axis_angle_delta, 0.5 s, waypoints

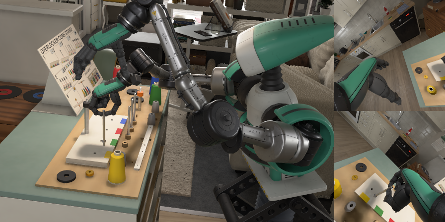R 579 -106 1016, 6 0 -100, 100 -4 6, 0, tips 18 36 106, 19 54 108, 7 44 65, -10 41 58, -22 41 52. L 585 121 1251, 0 0 -100, -100 0 0, 96, tips 15 12 123, 21 -106 124, 4 -106 125, -13 -107 122, -28 -104 102. Base. Camera 602 1126 1627, -17 -89 -43, -99 15 8

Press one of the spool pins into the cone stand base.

right position: 2.6 2.0 -0.9; rotation: 0.06 -0.69 0.72 1.6; thumb: 0.2 1.4 -0.9; index: 0.3 -1.4 -0.9; middle: 0.0 0.1 -0.2; ring: -0.1 0.2 -0.2; little: 0.0 0.1 -0.2
left position: 0.0 0.0 0.0
base: 0.0 0.0 0.0
